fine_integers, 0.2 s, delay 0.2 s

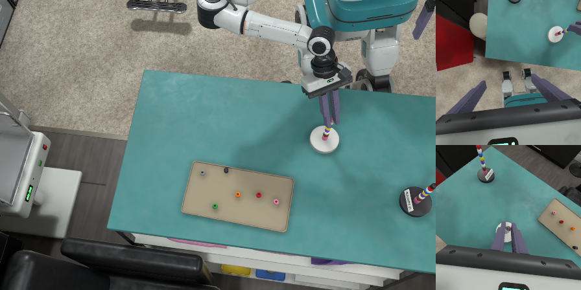R 468 -228 946, 48 12 -87, 26 -97 1, 16. L 325 78 1109, 0 0 -100, 0 -100 0, 128. Base. Camera 1017 -551 2194, -39 -1 -92, 14 99 -6
46811,-22806,94563,-29516,-3879,-7900,1568,32516,7752,110922,31409,5,-2,12800,0,0,0

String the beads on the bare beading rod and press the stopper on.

46810,-22807,93762,-29504,-3875,-7916,3068,32483,7749,110923,31410,4,-1,12800,-4,1,0
